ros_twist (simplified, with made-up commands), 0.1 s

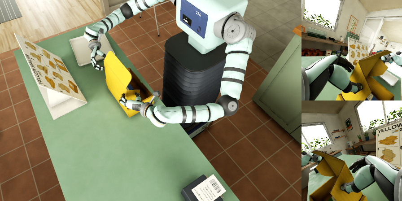R 533 -129 1001, -32 86 -40, 93 38 6, 43, tips 12 11 105, 17 67 105, 4 67 105. L 531 108 1003, -32 -86 -40, -93 37 -6, 43, tips 12 -11 104, 17 -67 105, 4 -67 105. Base. Camera 763 625 1775, -31 -47 -83, -82 57 -1

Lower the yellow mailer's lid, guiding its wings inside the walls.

right_twist: {linear: {x: -0.020, y: 0.017, z: -0.013}, angular: {x: 0.06, y: -0.22, z: -0.04}}
right_gripper: {position: 0.042}
right_thumb: {thumb_x: 0.000, thumb_y: 0.000, thumb_z: 0.000}
right_index: {index_x: 0.000, index_y: 0.000, index_z: 0.000}
right_middle: {middle_x: 0.000, middle_y: 0.000, middle_z: 0.000}
left_twist: {linear: {x: -0.019, y: -0.026, z: -0.005}, angular: {x: -0.04, y: -0.15, z: -0.02}}
left_gripper: {position: 0.043}
left_thumb: {thumb_x: 0.011, thumb_y: -0.006, thumb_z: 0.002}
left_index: {index_x: 0.000, index_y: 0.000, index_z: 0.000}
left_middle: {middle_x: 0.000, middle_y: 0.000, middle_z: 0.000}
cmd_vel: {linear: {x: 0.000, y: 0.000}, angular: {z: 0.00}}
